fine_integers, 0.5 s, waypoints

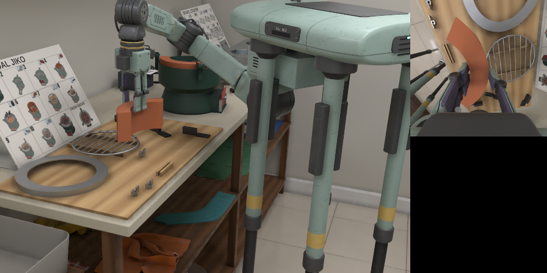R 336 403 180, 0 1 -100, 93 37 0, 39. Base. Camera -934 1023 606, 78 -53 -35, -55 -83 3
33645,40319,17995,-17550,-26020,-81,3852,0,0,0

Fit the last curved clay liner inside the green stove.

47291,27281,23884,-19920,-24321,-50,2683,-16,-8,2
